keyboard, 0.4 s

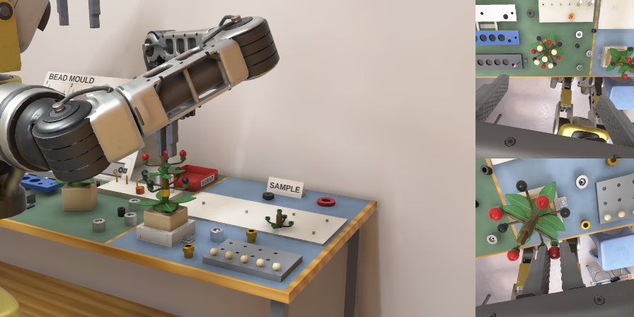R -142 327 1194, 0 100 0, 88 0 -48, 14. L -358 85 1405, 0 100 0, 74 0 -67, 110. Base. Camera 527, 0 28 96, 100 0 0

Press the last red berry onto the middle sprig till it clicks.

R> f16 x6
